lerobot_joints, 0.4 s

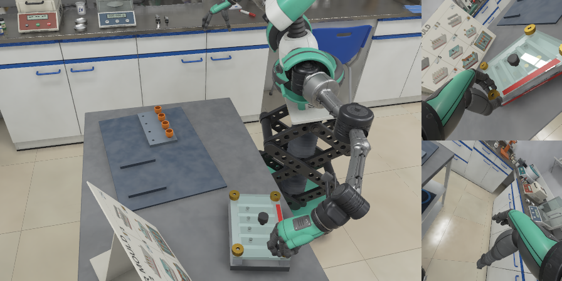R joints 16 79 38 137 86 -99 40, 390 -308 207, 0 0 -100, 100 0 0, 96, tips 15 -12 123, 21 106 124, 4 106 125, -13 107 122, -28 104 102. L joints 98 112 -83 44 125 -78 -69, 200 805 71, 1 0 -100, -100 -2 -1, 19, tips 26 -32 123, 24 -67 125, 4 -65 124, -10 -41 58, -20 -35 59. Torso joints 162. Base. Camera 398 1369 844, 0 -79 -61, -100 -2 3
{"right_j1.pos": 15.5, "right_j2.pos": 79.2, "right_j3.pos": 38.5, "right_j4.pos": 137.2, "right_j5.pos": 86.1, "right_j6.pos": -98.6, "right_j7.pos": 40.4, "right_grip.pos": 100, "right_thumb_x.pos": 15.0, "right_thumb_y.pos": -12.0, "right_thumb_z.pos": 123.1, "right_index_x.pos": 21.1, "right_index_y.pos": 105.6, "right_index_z.pos": 124.2, "right_middle_x.pos": 4.0, "right_middle_y.pos": 106.3, "right_middle_z.pos": 125.3, "right_ring_x.pos": -12.5, "right_ring_y.pos": 106.7, "right_ring_z.pos": 121.6, "right_little_x.pos": -28.1, "right_little_y.pos": 104.4, "right_little_z.pos": 102.2, "left_j1.pos": 98.0, "left_j2.pos": 112.0, "left_j3.pos": -83.4, "left_j4.pos": 44.4, "left_j5.pos": 124.9, "left_j6.pos": -77.7, "left_j7.pos": -69.1, "left_grip.pos": 20, "left_thumb_x.pos": 25.9, "left_thumb_y.pos": -32.3, "left_thumb_z.pos": 122.7, "left_index_x.pos": 24.4, "left_index_y.pos": -67.0, "left_index_z.pos": 124.8, "left_middle_x.pos": 4.1, "left_middle_y.pos": -65.2, "left_middle_z.pos": 124.4, "left_ring_x.pos": -9.6, "left_ring_y.pos": -41.0, "left_ring_z.pos": 57.9, "left_little_x.pos": -20.0, "left_little_y.pos": -35.4, "left_little_z.pos": 58.8, "t1.pos": 161.6, "forward.pos": 0.0, "left.pos": 0.0, "turn_left.pos": 0.0}

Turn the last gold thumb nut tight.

{"right_j1.pos": 15.5, "right_j2.pos": 79.1, "right_j3.pos": 38.5, "right_j4.pos": 137.2, "right_j5.pos": 86.1, "right_j6.pos": -98.6, "right_j7.pos": 40.4, "right_grip.pos": 100, "right_thumb_x.pos": 14.9, "right_thumb_y.pos": -12.0, "right_thumb_z.pos": 123.1, "right_index_x.pos": 21.1, "right_index_y.pos": 105.6, "right_index_z.pos": 124.3, "right_middle_x.pos": 3.9, "right_middle_y.pos": 106.3, "right_middle_z.pos": 125.3, "right_ring_x.pos": -12.6, "right_ring_y.pos": 106.7, "right_ring_z.pos": 121.6, "right_little_x.pos": -28.1, "right_little_y.pos": 104.3, "right_little_z.pos": 102.2, "left_j1.pos": 97.9, "left_j2.pos": 111.9, "left_j3.pos": -83.4, "left_j4.pos": 44.3, "left_j5.pos": 124.8, "left_j6.pos": -78.0, "left_j7.pos": -69.2, "left_grip.pos": 36, "left_thumb_x.pos": 21.5, "left_thumb_y.pos": -22.2, "left_thumb_z.pos": 123.7, "left_index_x.pos": 24.3, "left_index_y.pos": -73.8, "left_index_z.pos": 124.8, "left_middle_x.pos": 4.9, "left_middle_y.pos": -73.4, "left_middle_z.pos": 124.5, "left_ring_x.pos": -9.6, "left_ring_y.pos": -40.0, "left_ring_z.pos": 59.9, "left_little_x.pos": -19.3, "left_little_y.pos": -35.5, "left_little_z.pos": 59.1, "t1.pos": 161.6, "forward.pos": 0.0, "left.pos": 0.0, "turn_left.pos": 0.0}
